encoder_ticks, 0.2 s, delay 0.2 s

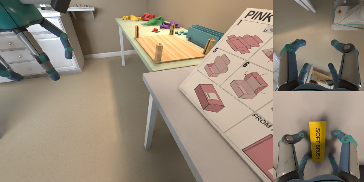R joints 41 87 -80 79 -77 50 -57, 353 -619 816, 0 1 -100, -59 -80 -1, 88, tips 0 -50 123, 51 0 123, 0 51 123, -51 0 123. L joints 69 55 -66 126 -104 91 -52, 381 183 985, 14 1 -99, -70 -70 -11, 87, tips 0 50 123, 50 0 123, 0 -50 123, -50 0 123. Torso joints 497. Base. Head -2 42. Camera 160 -4 1097, 75 -3 -66, -4 -100 0
2518,3041,1142,2944,1170,2619,1396,88,0,-50,123,51,0,123,0,51,123,-51,0,123,2832,2670,1301,3480,862,3084,1461,87,0,50,123,50,0,123,0,-50,123,-50,0,123,497,0,0,2048,2022,2521

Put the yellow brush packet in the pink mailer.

2516,3036,1141,2940,1168,2614,1397,86,0,-47,123,49,0,123,0,49,123,-48,0,123,2832,2669,1301,3480,862,3084,1461,87,0,50,123,50,0,123,0,-50,123,-50,0,123,497,0,0,2048,2022,2521
